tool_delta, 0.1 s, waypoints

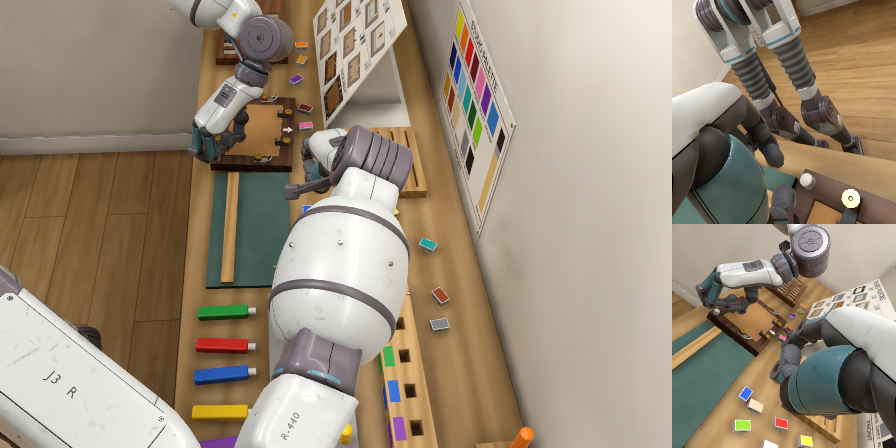R 15 786 726, -3 99 14, -19 -14 97, 0, tips 44 96 117, 40 136 149, 7 50 80. L -193 939 967, -1 100 -1, 65 1 76, 10, tips 24 -37 134, 26 -80 135, 9 -54 92. Base. Camera 988, 3 76 64, 100 -4 0

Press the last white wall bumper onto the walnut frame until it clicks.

R500500501500500500500t500500500i500500500m500500500 L500499502500500501499t499501501i500500500m500500500 B500500500
